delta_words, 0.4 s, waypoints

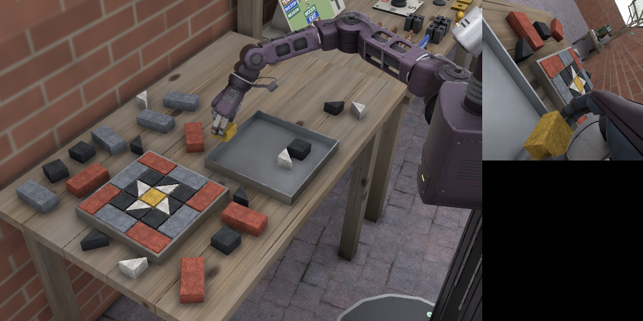R -45 905 1189, -22 97 13, -50 0 -87, 45, tips 13 10 105, 20 68 105, 6 68 105, -9 35 47, -18 35 43. Base. Camera 1002, 0 65 76, 100 0 0

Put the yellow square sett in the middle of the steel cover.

R right 121 down 9 near 14 cw 3 close 15t500515498i499493499m500492498r500500500l500500500 B500500500
